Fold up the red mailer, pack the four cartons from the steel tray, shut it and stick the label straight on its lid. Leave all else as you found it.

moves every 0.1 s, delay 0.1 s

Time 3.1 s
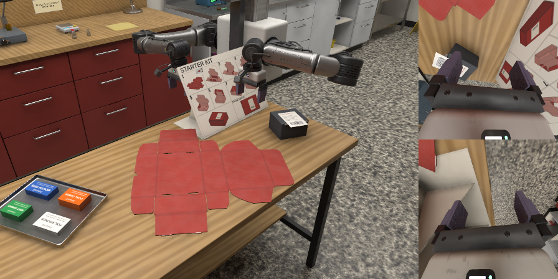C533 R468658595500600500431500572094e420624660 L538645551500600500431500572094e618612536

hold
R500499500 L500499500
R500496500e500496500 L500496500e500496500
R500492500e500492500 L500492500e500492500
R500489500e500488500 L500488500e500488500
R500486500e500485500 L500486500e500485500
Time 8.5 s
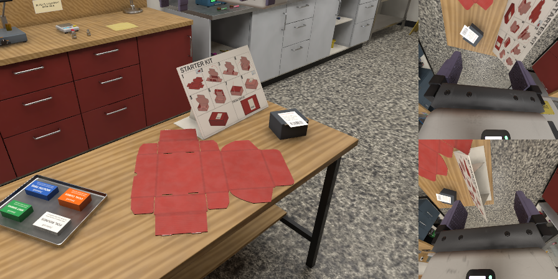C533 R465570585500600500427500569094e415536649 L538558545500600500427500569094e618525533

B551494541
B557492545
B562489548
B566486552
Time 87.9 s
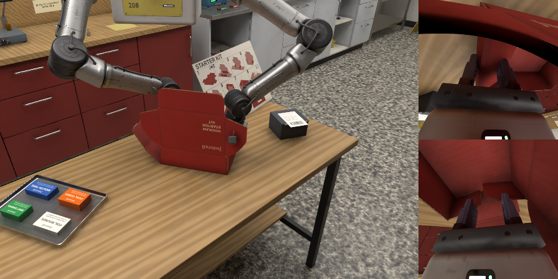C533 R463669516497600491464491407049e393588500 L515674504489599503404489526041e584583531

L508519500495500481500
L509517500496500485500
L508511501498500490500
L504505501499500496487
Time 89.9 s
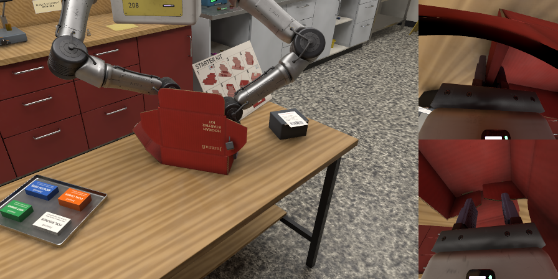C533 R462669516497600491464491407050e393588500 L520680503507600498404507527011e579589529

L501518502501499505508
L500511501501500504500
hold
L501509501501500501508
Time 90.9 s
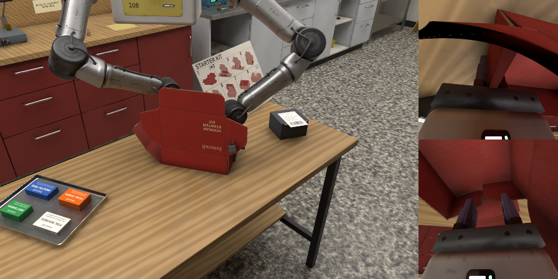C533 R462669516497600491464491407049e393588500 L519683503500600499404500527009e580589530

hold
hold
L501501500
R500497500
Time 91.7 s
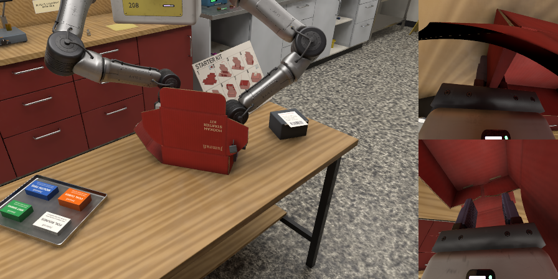C533 R462659517497600491464491407049e392584498 L520683503500600500404500527009e580588531

R488481505501517498496e480499500
R485486507502528496492e473507505
R483491508504541493500e465516512
R483493508505550491495
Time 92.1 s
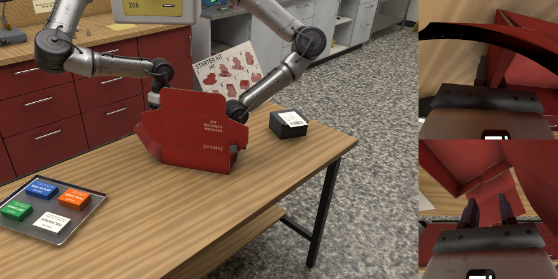C533 R457652519499600494439495421040e385582497 L520683503500600500404500527009e580588531

R481495508505555490500
R481496508505555490496
R479498508505551489500e454525534
R478500508504544488497e455519535
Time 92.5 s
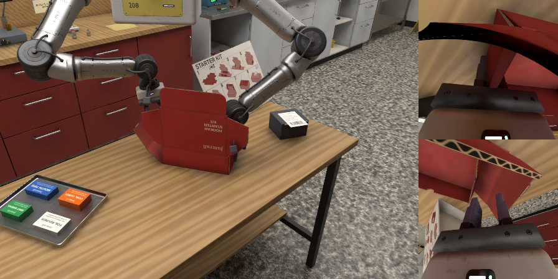C533 R450649522511599498402511486031e367592507 L520683503500600500404500527009e580588531

R475501508502532488500
R471503509500520489500
R463509511499509489500
R457517512498502488500
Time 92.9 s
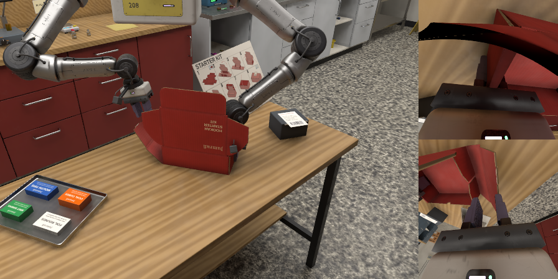C533 R439650526526596493407527526028e348598521 L520683503500600500404500527009e580588531

R465526510497499488500e454491541
R480533506496499488500e473497532
R501531500496500489500
R515524496497500490500
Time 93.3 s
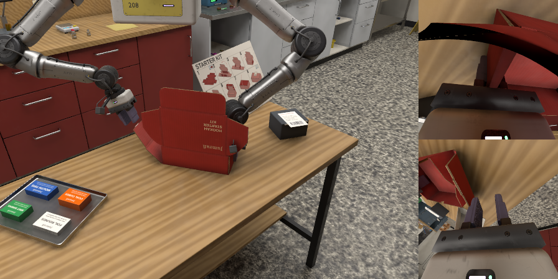C533 R427661529542590489413543524028e330595538 L520683503500600500404500527009e580588531

R528512492497500490500
R534502490498500491500
R537495490498500492500e522514490
R536494490497500491500e521513491
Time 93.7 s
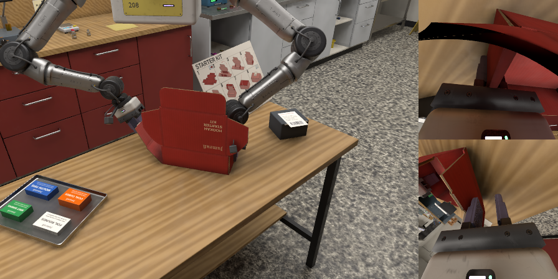C533 R438665526553583486420555523028e335602540 L520683503500600500404500527009e580588530

R530499492496500488500
R523504494496500485507
R517505496497500487500
R513503497498500492518
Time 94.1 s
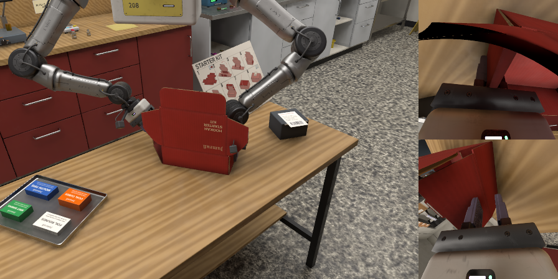C533 R450665523567572482431569519028e341607539 L520683503500600500404500527009e580588530

R512500497
R510499497500500501523
R510500497
R510502497500500502500
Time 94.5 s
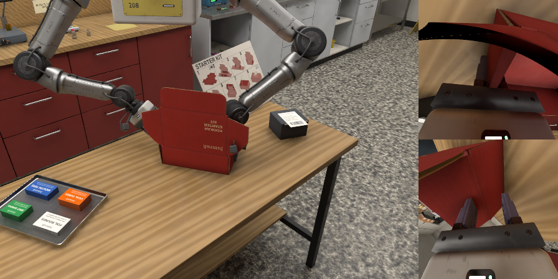C533 R455665521569570481433572519054e344610540 L520683503499600500404499527009e580588531

R507502499
hold
R500500500
hold
R501501499
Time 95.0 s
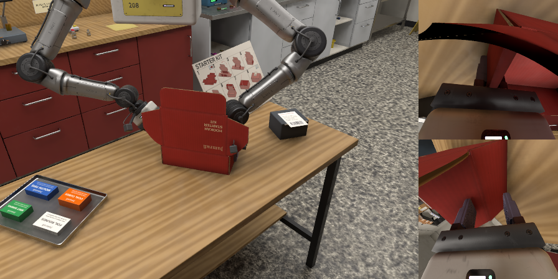C533 R457665521568570481432571519055e347611539 L520683503500600500404500527009e580588531

R506505498501500502500
R512510497501500504497
R514509497503500510500e524502481
R512507497505500517500e529498473
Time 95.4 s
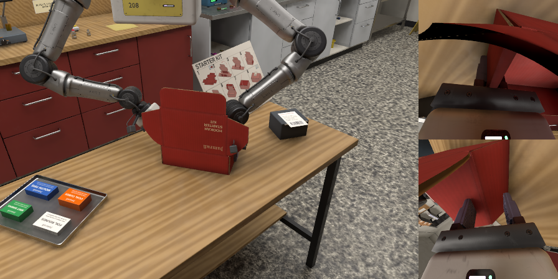C533 R460667520566573481430569519054e350612537 L520683503500600500404500527009e580588531

R511506497506500520500e533496471
R511506497505500519497e534497475
R509507498505499519500e534497477
R507506499505499518500e534497480
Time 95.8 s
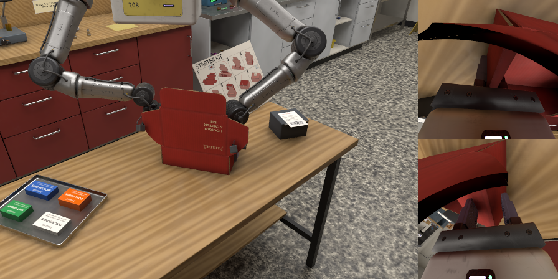C533 R464670519545588487415547524049e362611527 L520683503500600500404500527009e580588531

R506506499505500518500e533496483
R504507500505500518496
R502508500505500519500
R500509500505500519496
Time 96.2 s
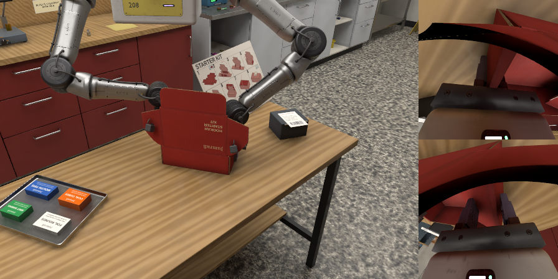C533 R467672518522597494406523526045e375610520 L520683503500600500404500527009e580588531

R498512501505500518500
R497515501505500517494
R494519502505500516497e526500498
R493519502504500515500
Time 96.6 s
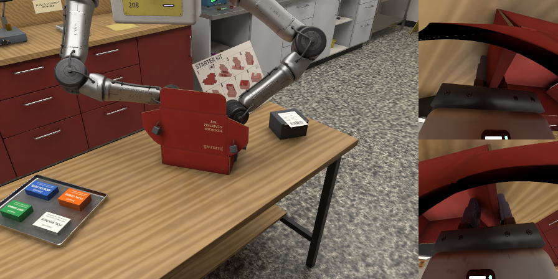C533 R465676518496600501404496527036e387609517 L520683503500600500404500527009e580588531

R494514502502500510500
R497508501501500504493
R498504501501500500494
hold
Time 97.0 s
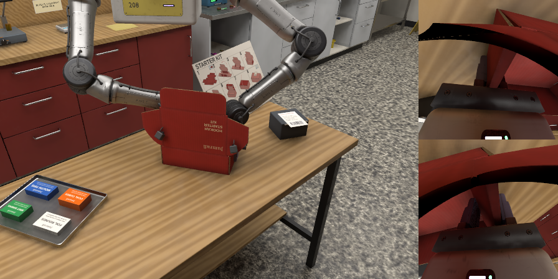C533 R464680519485599504405484527038e393609517 L520683503500600500404500527009e580588530

R499501501500500500500
R499501501500500501490
R497501501500500501490
R496501501500500501490 L499501500500500500500
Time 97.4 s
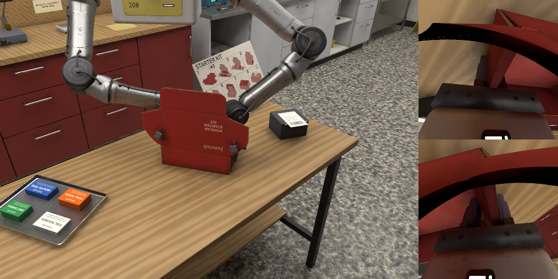C533 R464680519486599504405485527034e392609517 L520683503500600500404500527009e580588530

R494501501
R494501502
R493501502501500502490 L500501500
R495501502501500502490
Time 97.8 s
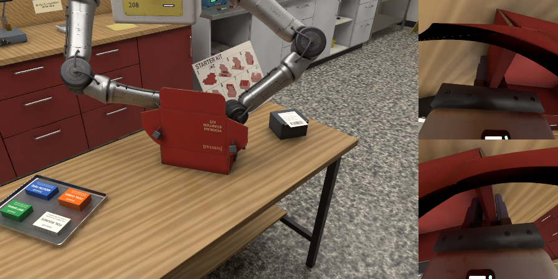C533 R463680519487599503405487527027e391609517 L520683503500600500404500527009e580588530

R495501501501500503490
R496502501501500503490
R497502501501500503490
R498502501501500503490
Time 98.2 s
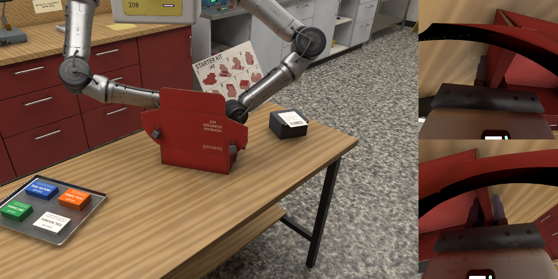C533 R462680519488599504405487527019e390609518 L520683503500600500404500527009e580588530

R499502501501500503491
R499502500501500503493
R499502500501500503493
R499502500501500503493
R500503500501500502508
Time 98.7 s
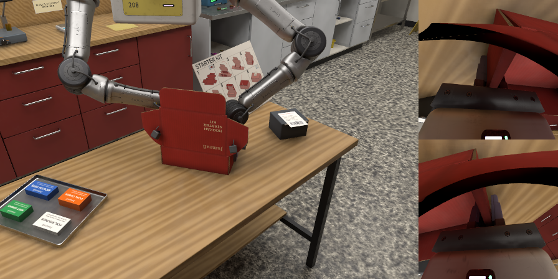C533 R461680519488599503405487527014e389609518 L520683503500600500404500527009e580588530

R501505500500500498500
R502508500498500493508
R502513500498500492508
R501518500499500495497
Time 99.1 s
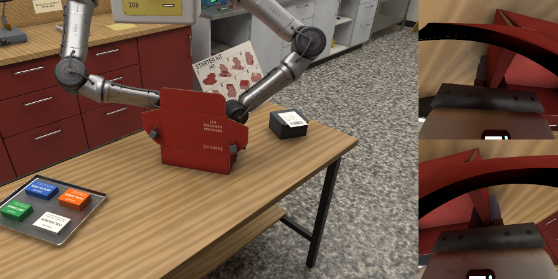C533 R462681519497600501404497527012e386610518 L520683503500600500404500527009e580588530

R501512501500500498497
R499509501
hold
R500509501500500500497
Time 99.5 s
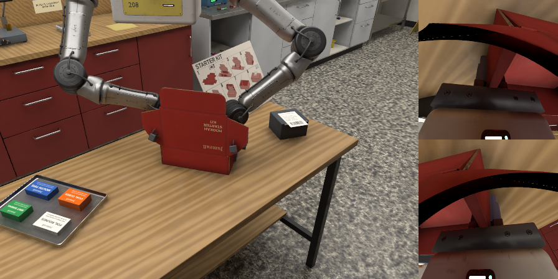C533 R462683519500600500404500527010e385611520 L520683503500600500404500527009e580588530

hold
hold
hold
hold
R500505501500500500495 L500500500
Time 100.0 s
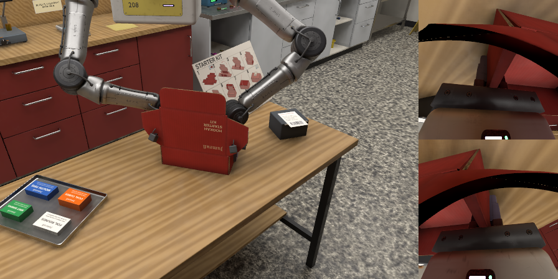C533 R462683519500600500404500527009e385611520 L520683503500600500404500527009e580588530

R500501500
R501500499500498499500 L502500502500498500500
R502500496500496499500e502495494 L503500504500496500500
R503500492500492500500 L506500508500492500500
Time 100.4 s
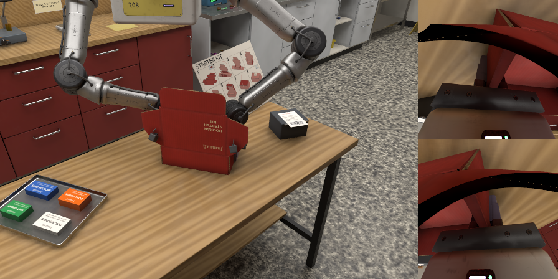C533 R462683519500600500404500526009e385611520 L520683504500600500404500526009e580588531

R505500488500489500500 L508500510500489500500
R506500488500488500500 L509500512500488500500e506495507
R506500488500489500500 L508500512500489500500
R506500488500489500500 L507500511500489500500
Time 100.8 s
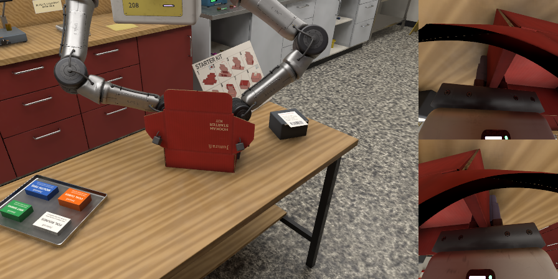C533 R464683515500600500401500513009e387608516 L523683508500600500401500513009e583587534

R506500488500489500500 L506500511500489500500
R507500488500488500500 L506500512500489500500
R508500488500488500500 L506500511500488500500
R506500490500491500500 L505500509500491500500
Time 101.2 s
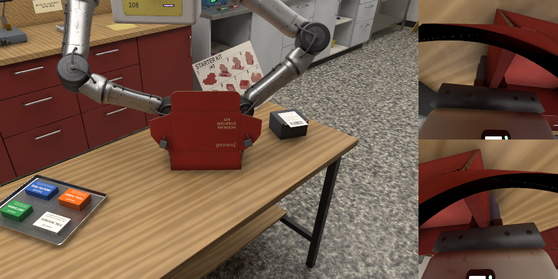C533 R466683510500600500400500496009e391606513 L526683512500600500400500496009e585586537

R504500494500494500500 L503500506500494500500
R502500497
hold
hold
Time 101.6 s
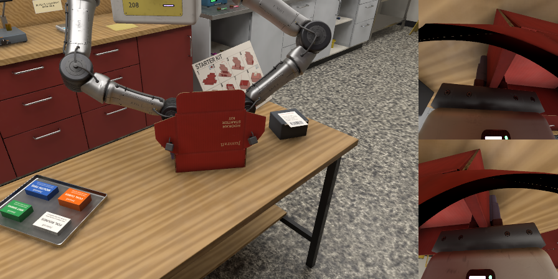C533 R468683507500600500401500487009e393604512 L527683515500600500401500487009e586585539

hold
hold
hold
L499500500
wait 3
R500499500500500500519 L499500500500500500519
hold
hold
L500500500
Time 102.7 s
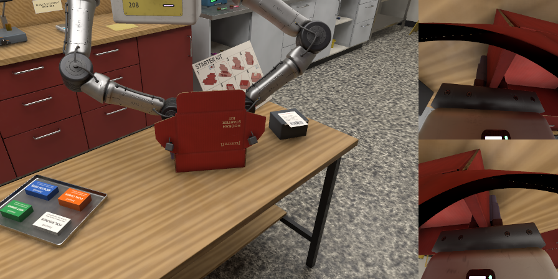C533 R468682507500600500401500487013e393604512 L527683515500600500401500487009e586585539

R500501500
hold
R500497500 L500497500
R502480500e496491491 L498480499
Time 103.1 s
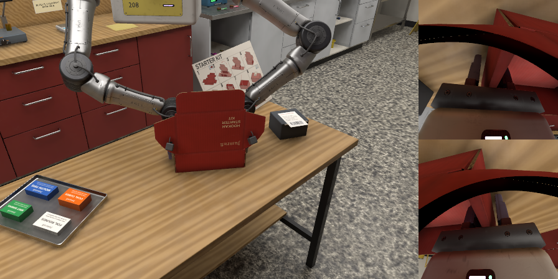C533 R468682507500600500401500487028e393604512 L527683515500600500401500487028e586585539

R502460499e493483484 L498460499
R495447500e483478482 L506447502
R482447503500500500504e473477484 L517447507500500500494
R464460503500499500500e459479489 L535467510501501500500
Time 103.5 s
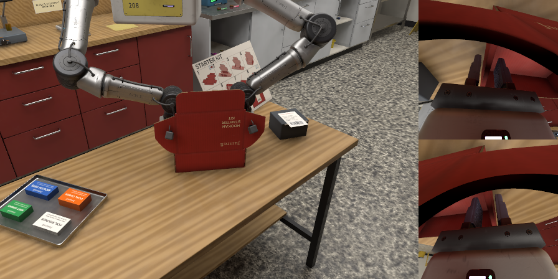C533 R468669507500600500401500487028e390599507 L527669515500600500401500487028e591578540

R448475500501498500510e447482496 L553492507500503500486
R437486496501497500500e439481502 L568515501500506500500
R432490493500495500515e436478507 L574528496500508500480
R429495490500492501500e435476512 L573533488500511500500
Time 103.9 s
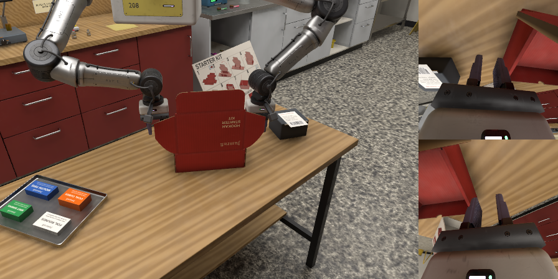C533 R449656507501600500401501484035e370590505 L547663518500600500400500491020e599562548

R426497488500490501505e436474517 L566531484500514500489
R424500486500489500500e438471521 L549519478500517500500
R423501485500488500505e442470525 L530504472500521500500
R424503484501487500500e448472529 L502483462500532500500
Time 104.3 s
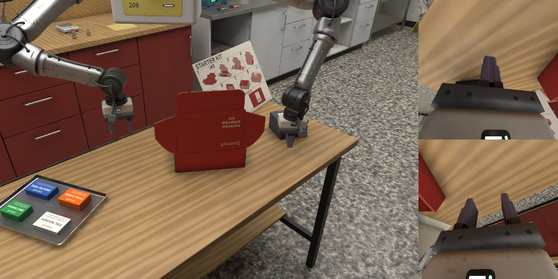C533 R419655503501600500404500471048e343580511 L574675511500600500401500510000e599561549

R424504484501486500506e454472531 L481467455500543500500
R425505483500486500500e461474530 L465457452499550500500
R426506482499486501505e467477529 L462458455499549500500
R429507483500486501500e474482526 L472470469500535499500
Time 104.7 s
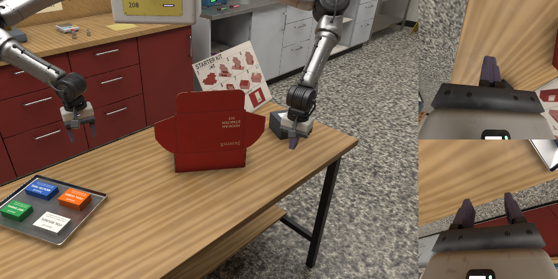C533 R388656496501600500411501454059e323568524 L569664494499600500420499561000e598560544

R433506484500486500505e479484523 L486485484500518499500
R437506486500487500500e484487519 L496496496500506500500
R442504487500488500505
R449503488500490500500 L501500500500500500500
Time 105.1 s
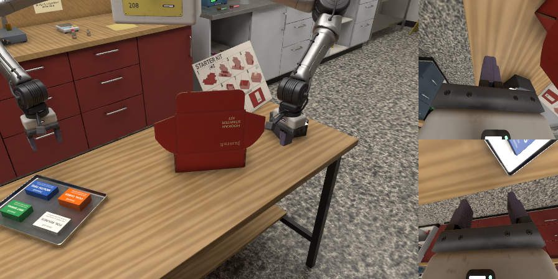C533 R360659490501600500422501437069e314561534 L561655486500600500445500583000e597560541

R458502490499492500500
R475501495
R491501499500498501500
hold
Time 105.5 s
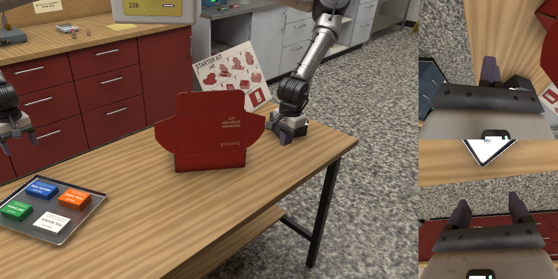C533 R343660486501600500429501429074e311559539 L561656486500600500445500583000e597560541

R501500499 L500500500
B500500501
B500500509
B500500523
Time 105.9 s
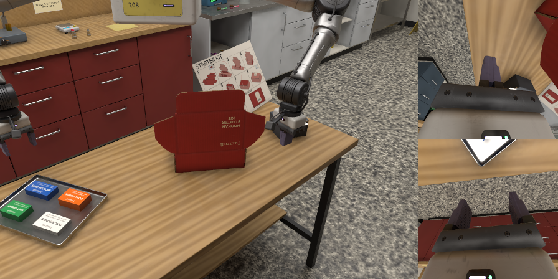C533 R343660486500600500430500429074e311559538 L561656486500600500445500583000e597560541

B500500540
B500500555
B500500566
B500500571
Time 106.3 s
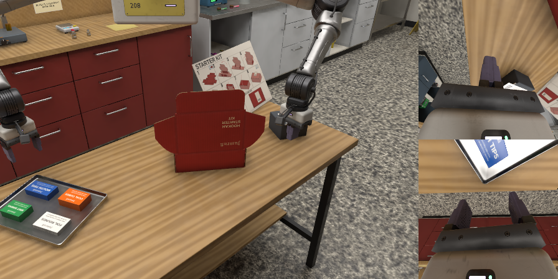C533 R353660475500600500437500422074e317559524 L571656497500600500437500577000e600560555

B500500573
B500500569
B500500562
B500500550
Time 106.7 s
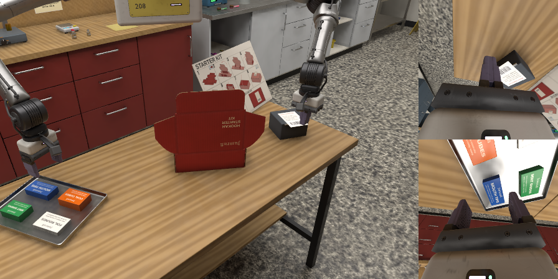C533 R378660458500600500455500411074e332559498 L586655523500600500422500563000e603560586

B500500535
B500500518
hold
hold
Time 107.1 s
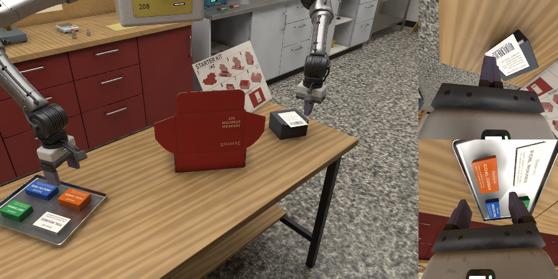C533 R392660450500600500465500406074e342559485 L592655538500600500416500554000e602560603

hold
hold
R504519498
R508538497
